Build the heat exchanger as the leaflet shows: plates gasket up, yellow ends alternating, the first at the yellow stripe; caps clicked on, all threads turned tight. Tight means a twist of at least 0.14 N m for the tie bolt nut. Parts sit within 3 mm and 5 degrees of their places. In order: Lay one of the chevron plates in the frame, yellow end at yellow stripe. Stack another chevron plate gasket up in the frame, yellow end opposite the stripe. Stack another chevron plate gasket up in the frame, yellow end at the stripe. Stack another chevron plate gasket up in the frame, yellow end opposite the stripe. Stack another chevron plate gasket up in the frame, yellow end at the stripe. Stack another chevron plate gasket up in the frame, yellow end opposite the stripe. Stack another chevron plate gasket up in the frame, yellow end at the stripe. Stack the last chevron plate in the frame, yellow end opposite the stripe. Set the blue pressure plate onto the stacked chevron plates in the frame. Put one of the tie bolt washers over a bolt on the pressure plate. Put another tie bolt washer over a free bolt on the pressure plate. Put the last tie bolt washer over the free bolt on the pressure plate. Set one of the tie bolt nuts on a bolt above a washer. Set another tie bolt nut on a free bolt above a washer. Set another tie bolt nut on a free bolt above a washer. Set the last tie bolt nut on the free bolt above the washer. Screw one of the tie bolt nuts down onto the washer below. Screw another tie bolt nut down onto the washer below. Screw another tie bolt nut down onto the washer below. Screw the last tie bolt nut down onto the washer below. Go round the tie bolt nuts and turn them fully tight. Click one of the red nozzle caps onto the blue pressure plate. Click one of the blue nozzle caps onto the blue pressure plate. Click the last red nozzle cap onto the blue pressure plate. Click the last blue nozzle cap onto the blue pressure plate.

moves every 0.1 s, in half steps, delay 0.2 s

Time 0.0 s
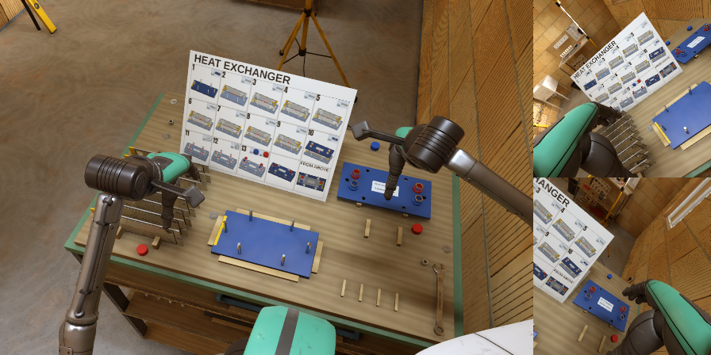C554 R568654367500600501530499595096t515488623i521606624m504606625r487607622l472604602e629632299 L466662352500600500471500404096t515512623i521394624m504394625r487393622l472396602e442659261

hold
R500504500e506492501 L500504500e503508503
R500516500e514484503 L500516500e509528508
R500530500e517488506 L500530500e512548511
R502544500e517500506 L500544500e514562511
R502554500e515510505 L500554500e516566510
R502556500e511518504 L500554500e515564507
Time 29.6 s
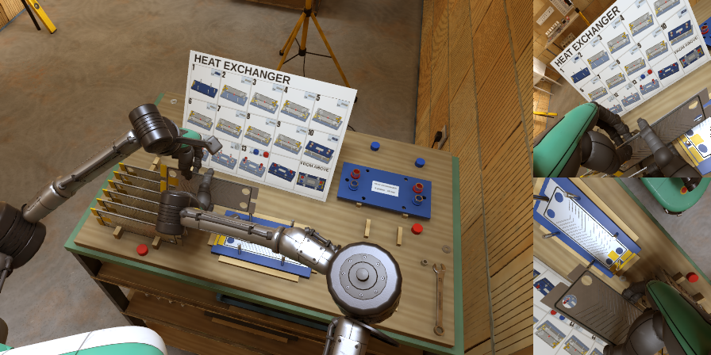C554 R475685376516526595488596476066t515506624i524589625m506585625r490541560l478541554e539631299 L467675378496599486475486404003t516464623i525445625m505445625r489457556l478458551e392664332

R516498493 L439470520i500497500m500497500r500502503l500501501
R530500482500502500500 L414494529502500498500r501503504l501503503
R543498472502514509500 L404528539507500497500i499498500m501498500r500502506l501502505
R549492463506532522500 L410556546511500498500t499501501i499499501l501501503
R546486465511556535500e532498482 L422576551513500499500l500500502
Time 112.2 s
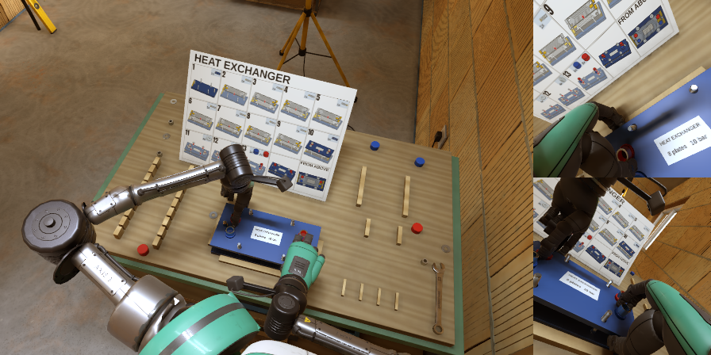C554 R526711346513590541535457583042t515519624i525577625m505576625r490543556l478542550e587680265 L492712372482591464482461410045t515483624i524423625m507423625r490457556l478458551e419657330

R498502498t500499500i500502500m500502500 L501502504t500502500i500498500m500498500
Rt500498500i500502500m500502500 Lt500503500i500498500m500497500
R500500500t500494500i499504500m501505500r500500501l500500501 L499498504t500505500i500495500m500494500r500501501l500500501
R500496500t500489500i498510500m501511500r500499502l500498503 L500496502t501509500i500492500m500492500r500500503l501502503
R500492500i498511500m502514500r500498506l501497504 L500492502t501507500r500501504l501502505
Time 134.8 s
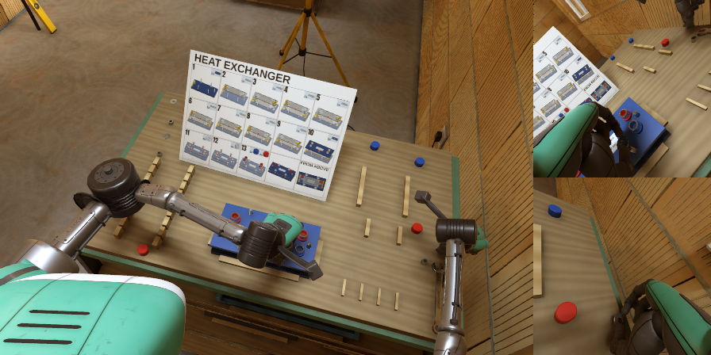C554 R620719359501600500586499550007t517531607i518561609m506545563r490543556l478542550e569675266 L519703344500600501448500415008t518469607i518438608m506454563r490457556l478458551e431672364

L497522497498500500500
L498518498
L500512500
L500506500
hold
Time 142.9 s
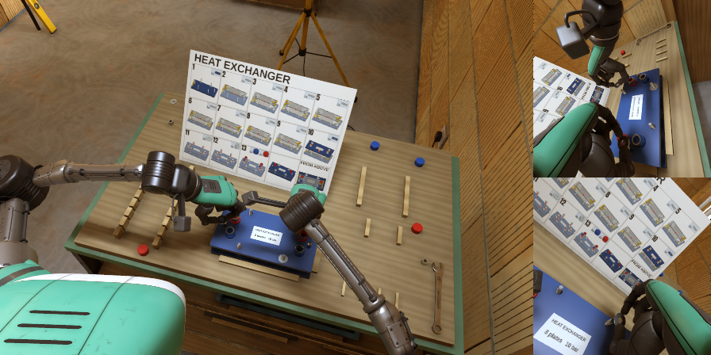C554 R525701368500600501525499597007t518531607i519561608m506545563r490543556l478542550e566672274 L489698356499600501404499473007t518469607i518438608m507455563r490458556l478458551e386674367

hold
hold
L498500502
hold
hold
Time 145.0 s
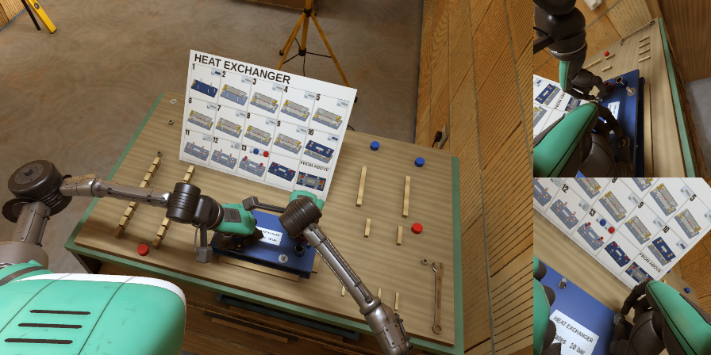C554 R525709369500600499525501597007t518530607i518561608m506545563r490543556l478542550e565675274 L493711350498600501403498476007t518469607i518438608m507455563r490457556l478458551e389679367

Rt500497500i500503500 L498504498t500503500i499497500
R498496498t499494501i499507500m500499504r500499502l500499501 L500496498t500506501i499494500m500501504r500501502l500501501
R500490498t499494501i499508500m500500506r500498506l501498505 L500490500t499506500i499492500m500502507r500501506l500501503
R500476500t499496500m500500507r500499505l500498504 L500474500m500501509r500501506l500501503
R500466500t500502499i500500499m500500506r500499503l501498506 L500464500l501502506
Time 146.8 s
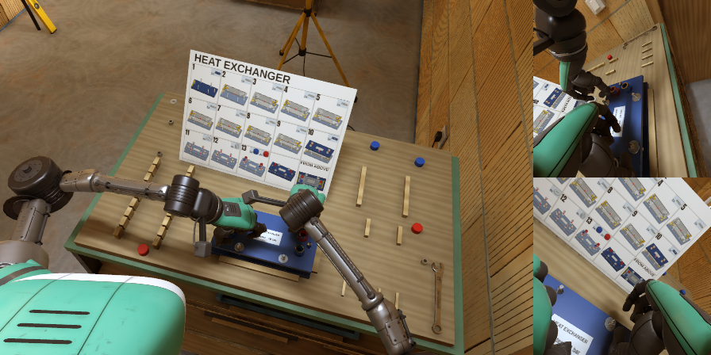C554 R525703368500600499525501597014t517527607i517568608m506544574r490540566l479539560e565673275 L494704350498600501403498476019t517477607i517429608m507457574r490459566l479461560e391676368

B499501500
B498505499
B496510498
B493516496
B490521495
B488526494
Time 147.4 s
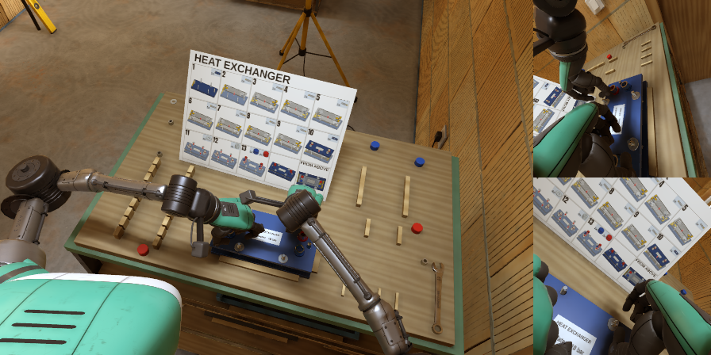C554 R522704368500600499526501597014t517527607i517568608m506544574r490540566l479539560e561673275 L491704351497600501403498476019t517477607i517429608m507457574r490459566l479461560e387676368

B486530493
B484535491
B482539490
B481542490
B480545489
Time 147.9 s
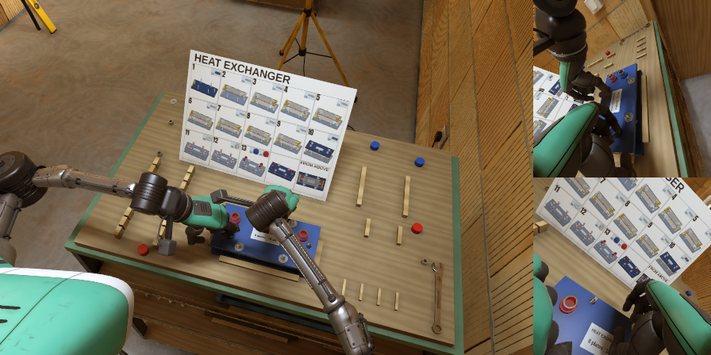C554 R509704368500600499528501596014t517527607i517568608m506544574r490540566l479539560e548673273 L477704351497600501402498479019t517477607i517429608m507457574r490459566l479461560e376676371

B479548488
B477550488
B476552488
B476553487
B476553487
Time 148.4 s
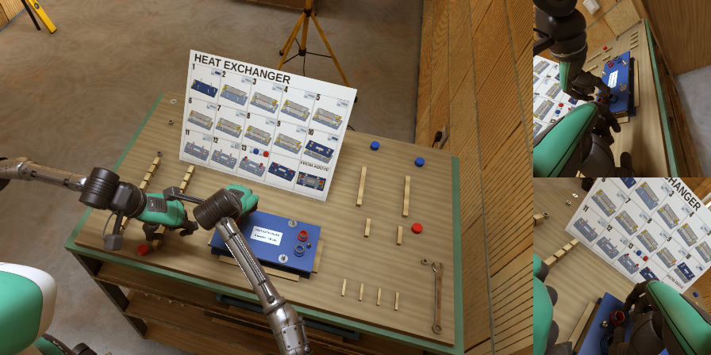C554 R483704368500600499533501595014t517527607i517568608m506544574r490540566l479539560e516673271 L451704352498600501401498483019t517477607i517429608m507457574r490459566l479461560e349676377

B476553487
B477553487
B477551488
B478549488
B479547489
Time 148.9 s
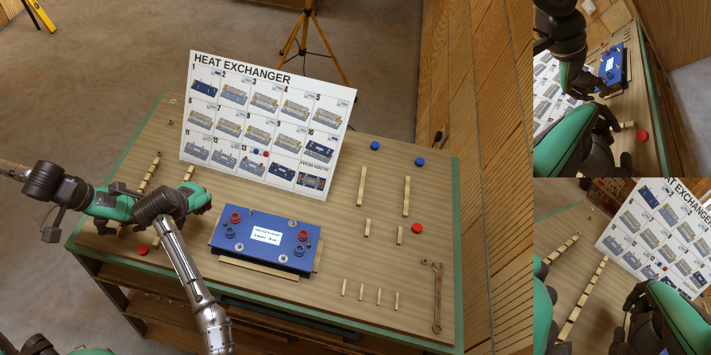C554 R458703369500600499537501593014t517527607i517568608m506544574r490540566l479539560e486673271 L424704355498600501401498488019t517477607i517429608m507457574r490459566l479461560e325676385

B480544489
B481541490
B483537491
B485533492
B487528493
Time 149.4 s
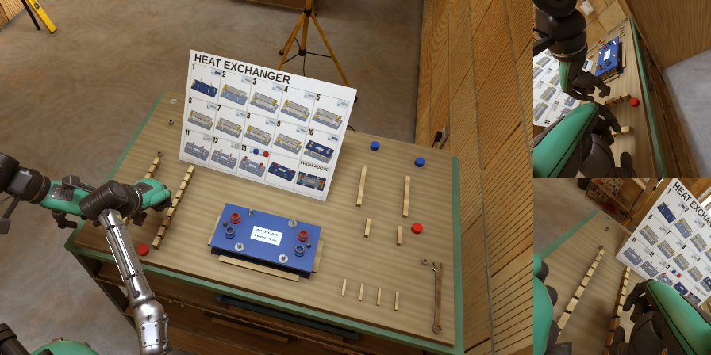C554 R439703371500600499540501591014t517527607i517568608m506544574r490540566l479539560e466673272 L405704358498600502400498491019t517477607i517429608m507457574r490459566l479461560e308676391

L502500498 B489524494
B492518496
B494513497
B496508498
hold
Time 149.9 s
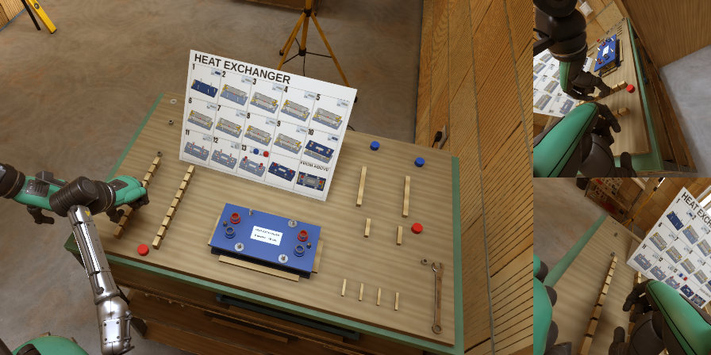C554 R427703372500600499542501591014t517527607i517568608m506544574r490540566l479539560e450673273 L392704360498600502400498494019t517477607i517429608m507457574r490459566l479461560e295676396

B501505495
B504510489
B507518481
B510524474
B512531466
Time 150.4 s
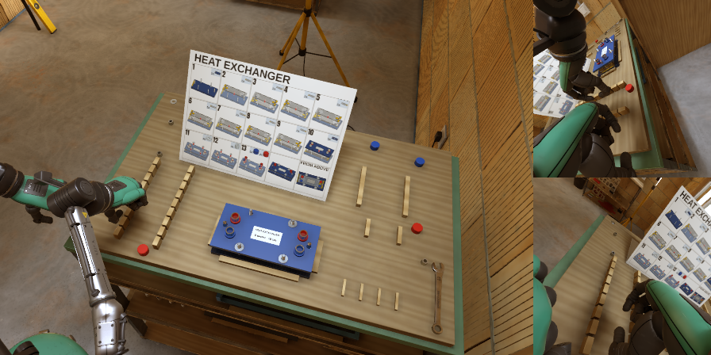C554 R427703372499600499544501590014t517527607i517568608m506544574r490540566l479539560e447673273 L393704360498600502400498496019t517477607i517429608m507457574r490459566l479461560e295676398

B514537460
B516543454
B519547448
B521552442
B523556438
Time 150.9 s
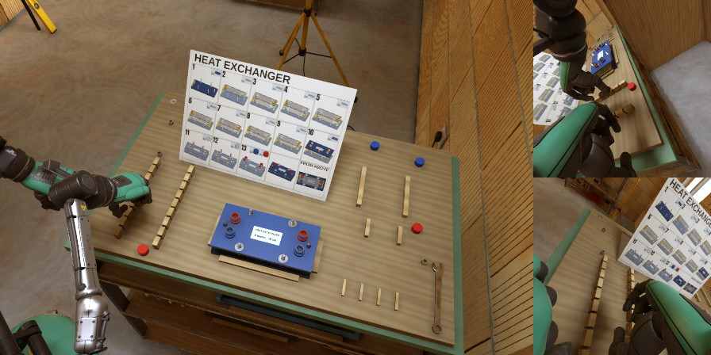C554 R430703375499600499557501582014t517527607i517568608m506544574r490540566l479539560e438673274 L394704369498600502401498510019t517477607i517429608m507457574r490459566l479461560e302676417

B525560434
B527562430
B528565427
B529567425
B529568424
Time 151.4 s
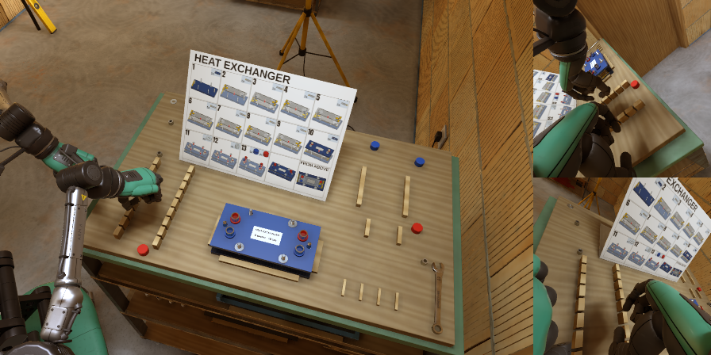C554 R437703379499600499576501564014t517527607i517568608m506544574r490540566l479539560e417673279 L401704382499600502407498536019t517477607i517429608m507457574r490459566l479461560e327676456

B529568424
B529568424
B529568425
B528566427
B527564429
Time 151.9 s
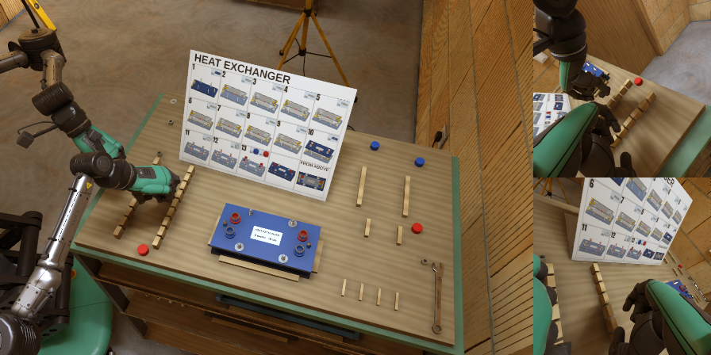C554 R446703380499600499591501541014t517527607i517568608m506544574r490540566l479539560e398673291 L412704394500600503420498560019t517477607i517429608m507457574r490459566l479461560e362676485

B526561432
B524558435
B522554440
B520550445
B518545451
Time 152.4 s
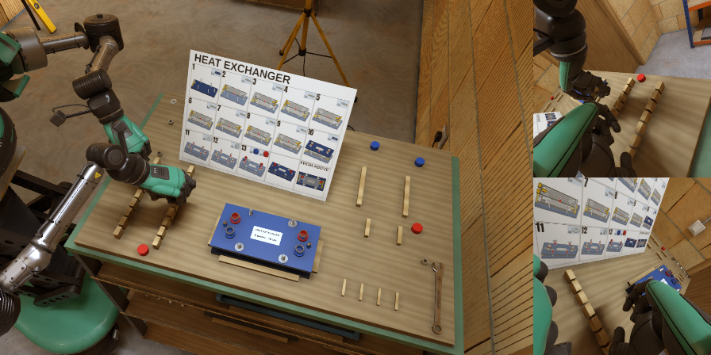C554 R453703380499600499598501519014t517527607i517568608m506544574r490540566l479539560e388673302 L423704400500600503436498577019t517477607i517429608m507457574r490459566l479461560e391676499

B515539457
B513533464
B510527470
B508521477
B505514484
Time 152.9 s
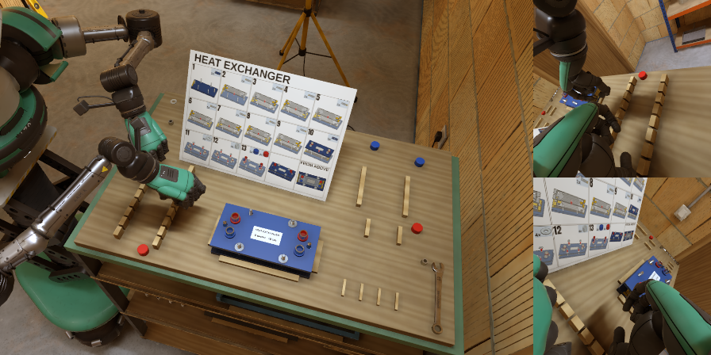C554 R459703379499600500600501502014t517527607i517568608m506544574r490540566l479539560e380673314 L433704404500600502450498586019t517477607i517429608m507457574r490459566l479461560e421676507

B502507492
hold
hold
hold
hold
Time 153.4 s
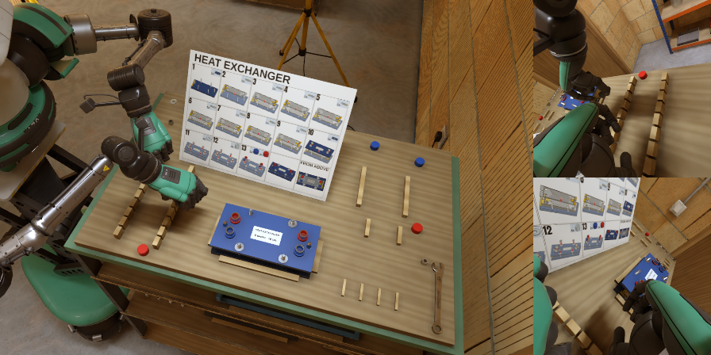C554 R459703378499600500600501499014t517527607i517568608m506544574r490540566l479539560e378673316 L434704404501600503452498588019t517477607i517429608m507457574r490459566l479461560e425676508

hold
hold
hold
R498500502 L500498502
R487502514 L498494518500506500500
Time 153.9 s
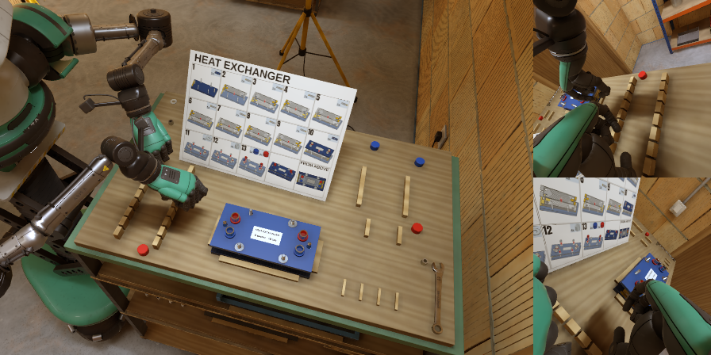C554 R459703378499600500600501499014t517527607i517568608m506544574r490540566l479539560e378673316 L434704404501600503452498588019t517477607i517429608m507457574r490459566l479461560e425676508

R473506531 L498488540500512500500
R449510559 L496482575498522500500
R430514579 L494480605498530502500
R417518593 L490484625498536502500
R414518598e532506533 L490488631498538500500
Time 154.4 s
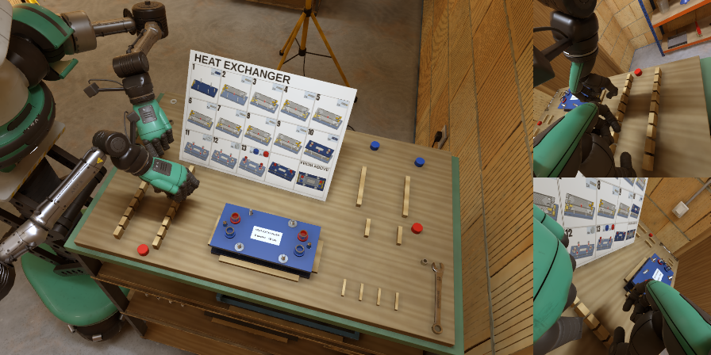C554 R450706389499600500600501499014t517527607i517568608m506544574r490540566l479539560e380674318 L434701418501600502466499594019t517477607i517429608m507457574r490459566l479461560e417675523

R418518599500498498500e539504545 L492494633500538500500
R427518601e548506561 L496498634500538502500
R450520608e558510584 L502502633500538502500
R477518618e560508603 L507508630500538502500
R500520625500500500500e555506616 L507532620500536502500
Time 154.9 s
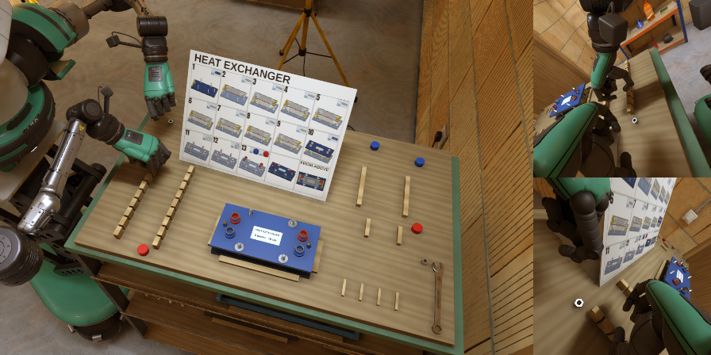C554 R431711416500600500600500500014t517527607i517568608m506544574r490540566l479539560e392676332 L433700452502600500499500600019t517477607i517429608m507457574r490459566l479461560e388666545

R516520626e544504622 L504554607500532502500
R527520624e532500619 L502572586500524500500
R530518617e523478611 L500574567500518500500
R527514594500498498500e514474589 L499558543502512500500
R521510566e505486562 L499534524502508500500
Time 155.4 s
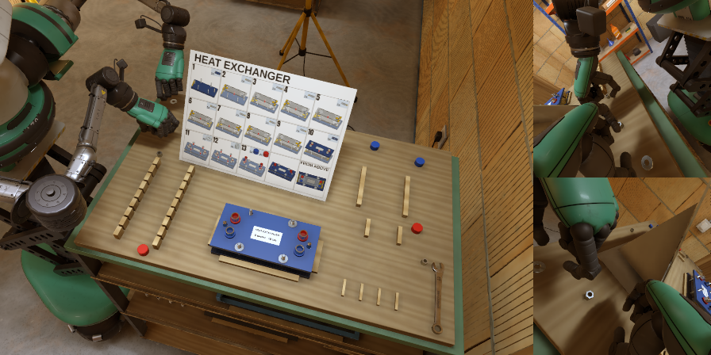C554 R434716445499600499600501500014t517527607i517568608m506544574r490540566l479539560e401677357 L434712476501600499523501597019t517477607i517429608m507457574r490459566l479461560e376661549

R511504533
R504500509
R500498498502500498500 L498498498
R500500498
L500500500
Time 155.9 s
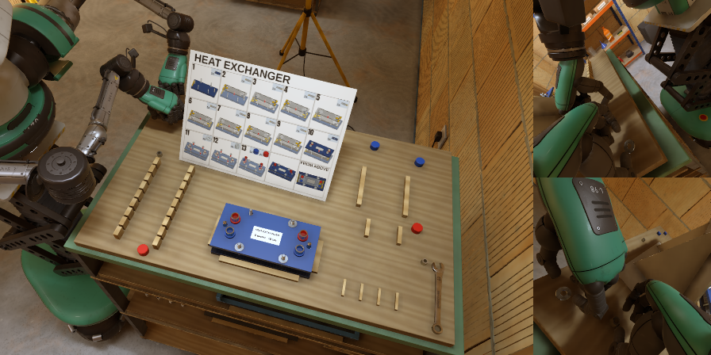C554 R437718457500600500600500501014t517527607i517568608m506544574r490540566l479539560e403674372 L434719481500600499528501596019t517477607i517429608m507457574r490459566l479461560e375660549

hold
hold
R500500498
hold
hold
hold
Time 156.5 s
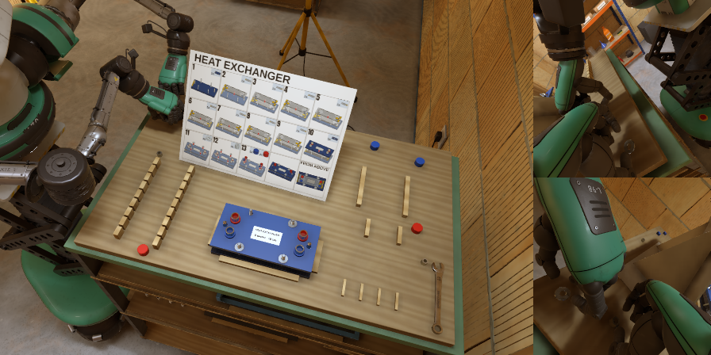C554 R437718457501600500600499501014t517527607i517568608m506544574r490540566l479539560e403674371 L434719481500600499528501596019t517477607i517429608m507457574r490459566l479461560e375660549

R500506500500504500500 L500506500
R500512502500506500500 L500514498
R498520502500506500500 L499522496
R498522502500506500500t500503500i500497500 L499528496502500500500t500497500i500503500
R498518500t500505500i500495500 L498524498t501495500i501506500
R500510500500502500500i500495500 L498516500
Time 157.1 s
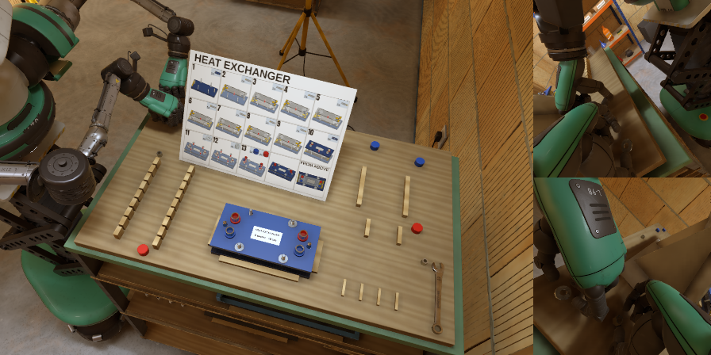C554 R437722458500600500600500496013t517527607i517567608m506544574r490540566l479539560e403676373 L434723480500600500528500596019t517477607i517430608m507457574r490459566l479461560e376661549

R500504500i501495500 L500508500i501506500
Ri501495500 Lt500498500i501505500
Rt501501500i501495500 L500504502
Rt500502500i500495500 Lt499497499i500505500
R500492500t500503500i500495500 L500498502t500496500
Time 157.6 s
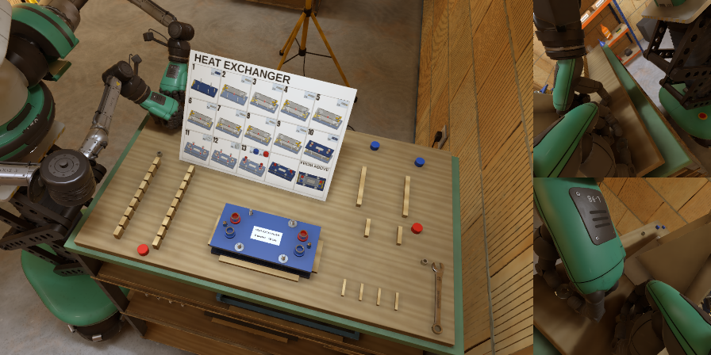C554 R437723457501600500600499495005t517532607i518560608m506544574r490540566l479539560e403676373 L434725480500600500528500596010t518472607i518437608m507457574r490459566l479461560e376661549

R500484500t500500499i500499499 L500492502i500504501
R500476500t501502497i501497497m500500499r500500499l500500499 L500480502t500500499i500501499
R500474500t501505496i501495496m500500497r500500497l501500497 L500470500t500498497i501503497m500500498r500500499l500500499
R500482500 L498478498t500495497i501505496m500500497r500500497l501500497
Rt500505498i501494497m500500497r500500497 L498492500m500500497
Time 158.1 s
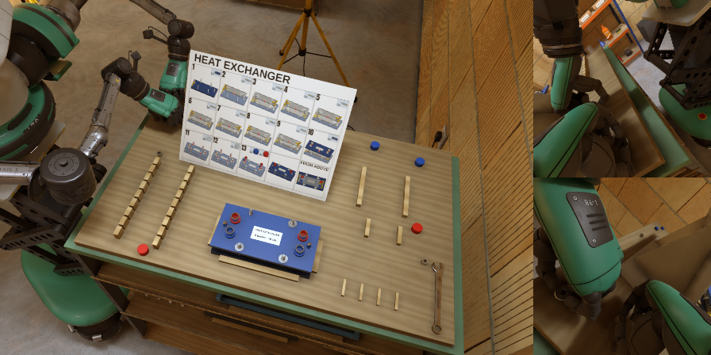C554 R437719458500600500600500495002t518533606i519557607m506544573r490540565l479539559e403675373 L434722480500600500528500596008t517471606i518439608m507457574r490459566l479461560e376661549

Rm500500497r500500497l501500497 L500498500t500494498i501507497m500500497r500500497l501499497
Rm500500497 Lm500500497r500500497l501500497
Rm500500497r500500497 Lm500500497l500500498
Ri501493497m500500497r500500497l500500498 Lm500500497r500500497l500500498
R496494491 L499490496
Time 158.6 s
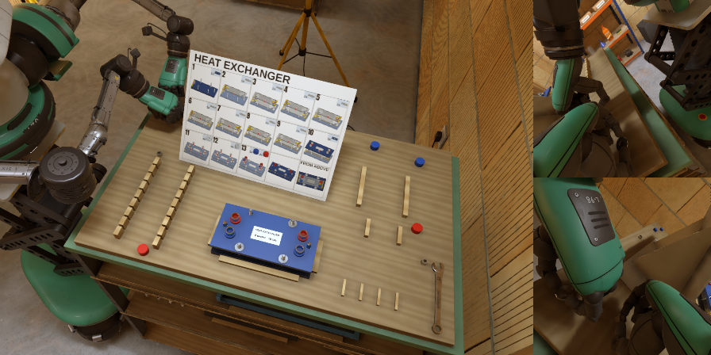C554 R437718458500600500600500496002t518534606i518558608m506544568r490540561l479539555e403675373 L434721480500600500528500596007t518470607i518439608m507456569r491460561l479461555e375661549

R493486476500496500500m500500497r500501498l500501498 L497474487500496500500m500500497r499500497l500499498
R489472448500492500500e502466443 L494448472500492500500
R483458419500488500500e497448409 L489420455500488500500t500494496m500500497r500499498l500499498
R477446397500486500500m500501498r499501499l500501499e485456386 L488398442498486500500
R473440388500484502500e471472375 L488390434498484502500
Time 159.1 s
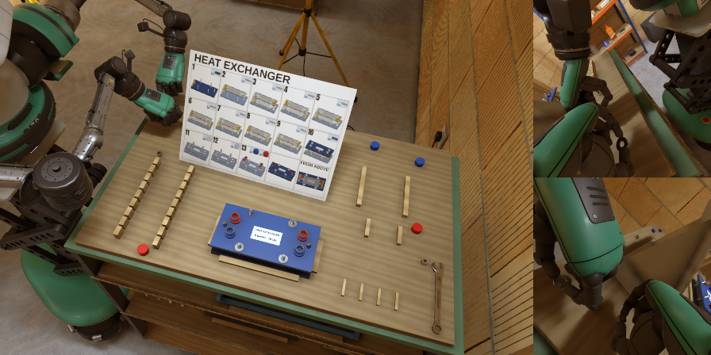C554 R435714450501600500600499499002t518534606i518557608m507544564r491541558l479540552e403672367 L433713476500600500524500597007t518470607i518439608m507456565r490460558l479460553e375660549

R471438385500482502500e458480372 L489402426500480502500m500499499r499499499l500499499
R472438384500482502500r500501499l500501499e445482376 L494426413500476502500
R472438384500482502500 L500456396500468502500
R474438384498482502500e423502390 L506480378500462500500r500498499e599530456
R474438384498480500500 L506494368500460500500e605522441
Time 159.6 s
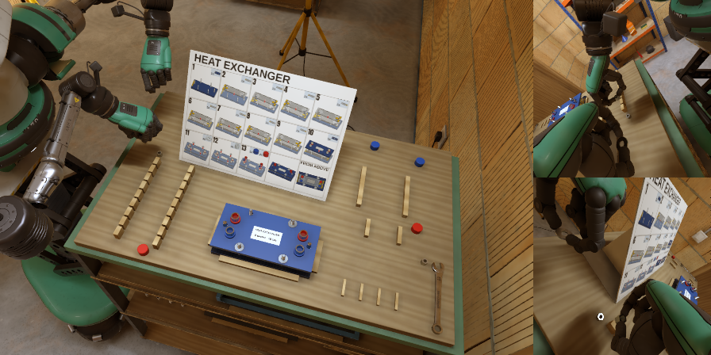C554 R427697418501600501599499516002t518534606i518557608m507545563r490542556l478542551e391664330 L431689454500600500502500600007t518469607i518439608m507455563r490458556l478458551e390666544

R472440382500482502500 L506500366498458500500e609520419
R473442388500482502500 L506502366498456500500e606514404
R475444397500484502500 L508502367498456500500e599504390
R481458424500488500500 L522500376500458500500e586492385
R489480463 L544502391500458498500
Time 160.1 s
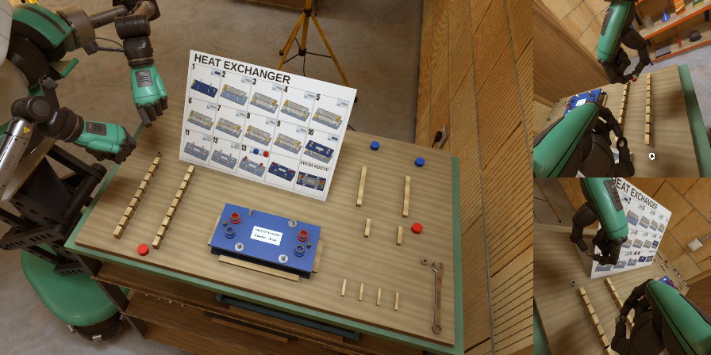C554 R420682389501600500595499532002t518534606i518557608m507545563r490542556l478542551e365663307 L432688419500600500465500594007t518469607i518439608m507455563r490457556l478458551e418670522

L573502409500456498500
L598504425500456498500
L614504436500456500500
L619504440498456498500e519484418
L619504440498458498500e514480413
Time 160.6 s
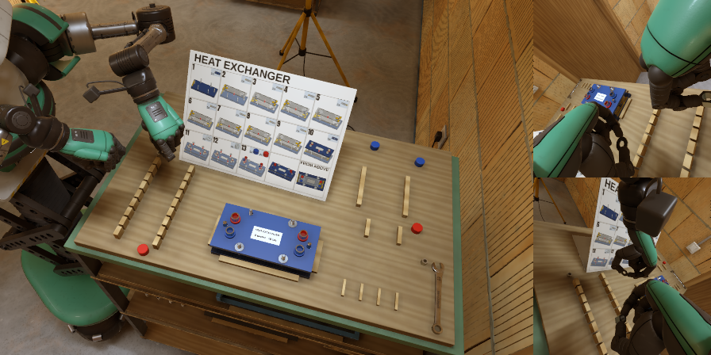C554 R419680384501600500594499534002t518534606i518557608m507545563r490542556l478542551e361663304 L451687395499600500433499574007t518469607i518439608m507455563r490457556l478458551e430667495

L619504440500458498500e508480404
L618514445500458498500e503486400
L616528453501460496500e496492403
L609548466500466498500e491504410
L600562474500472498500e483510419
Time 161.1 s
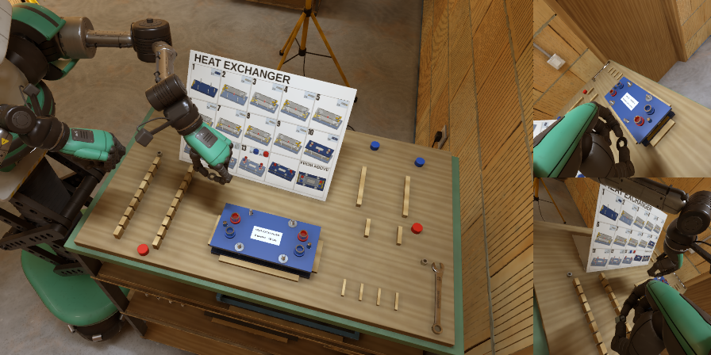C554 R419680384501600500594499534002t518534606i518557608m507545563r490542556l478542551e361663304 L480690378499600500411499545007t518469607i518439608m507455563r490457556l478458551e432662469

L581564485501478496500
L555550493501484496500
L533530501500490498500
L516514503
hold
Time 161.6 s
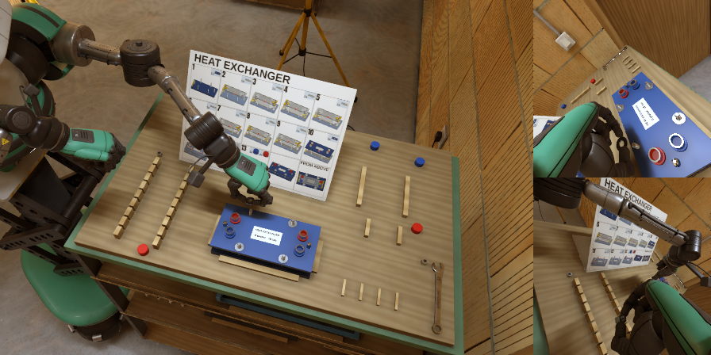C554 R419680384501600500594499534002t518534606i518557608m507545563r490542556l478542551e361663304 L497702373499600500404499529007t518469607i518439608m507455563r490457556l478458551e428664454

L502502502500500498500
hold
L500502500
L498506500
Rt499504498i501493495r500501499 L495514497
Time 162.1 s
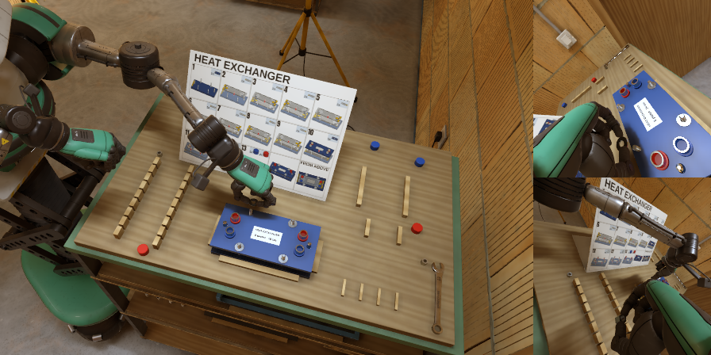C554 R419680384501600500594499534002t518534606i518557608m507545563r490542556l478542551e361663304 L498703373500600500404500528007t518469607i518439608m507455563r490457556l478458551e428665452

L493520494502500502500
L491522492501500504500
L493522492
L497516497
L498510500
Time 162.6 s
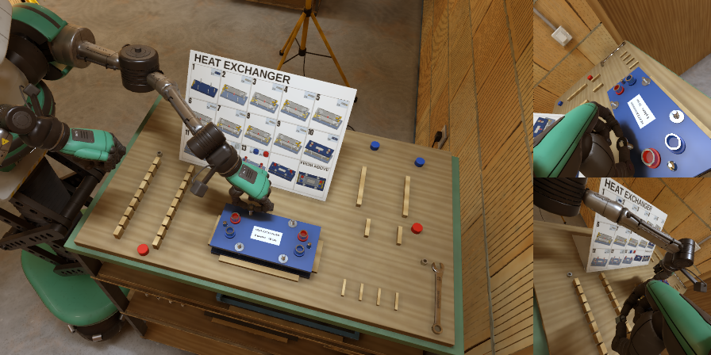C554 R419680384501600500594499534002t517534606i518557608m507545563r490543556l478542551e361663304 L497708372498600501404498528007t518469607i518439608m507455563r490457556l478458551e427667451

hold
hold
hold
R504502482500504500500 L500504500
R509508459500512500500 L500510500t499496498i501506497
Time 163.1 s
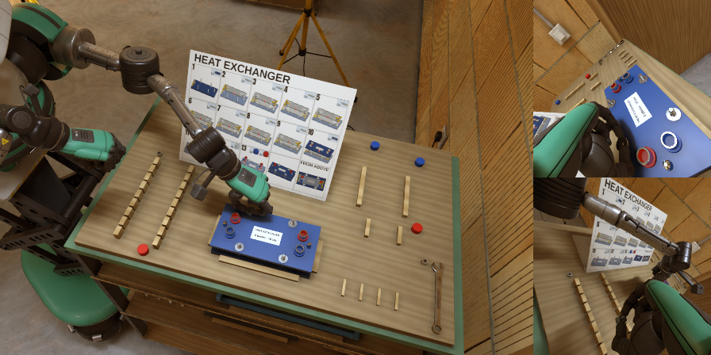C554 R419680384501600500594499534002t517534606i518557608m507545563r490543556l478542551e361663304 L496709372498600501404498528007t518469607i518439608m507455563r490457556l478458551e427668451

R516516426500522500500 L500514500t500499499i501502499
R519522400498530500500 L500514500t500501500i500499500
R522524388498534500500 L500510500t500502500i500498500
R521524392500534500500 Lt500503500i499497500
R516518417500526500500 L500496502t500506501i499494500m500501504r500501502l500501501
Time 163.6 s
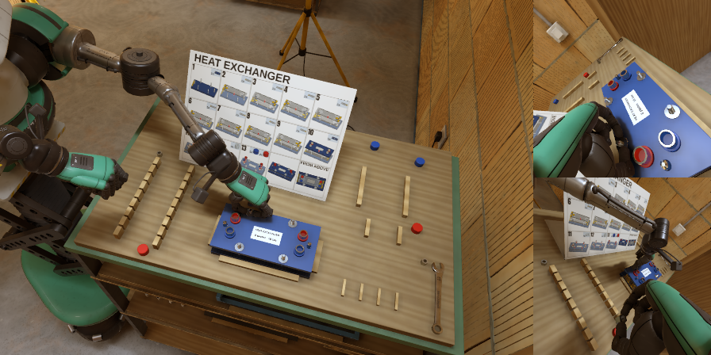C554 R423684364501600500599499514002t517534606i518557608m507545563r490543556l478542551e347666300 L497713372498600501404498528009t517470607i518438608m507455563r490457556l478458551e427669451

R509512447498516500500 L500488502t500506501i499492500m500501507r500502506l501502505
R505504477498508500500 L498472500t499504500m500502507r500502504l500501504
L492456498500498500500t500498499i500500499m500500506r500502506l500501503
L473440492500494500500t500497499m500500504r500501505l500500502
L453428490500490498500i500503500m500499503r500501505
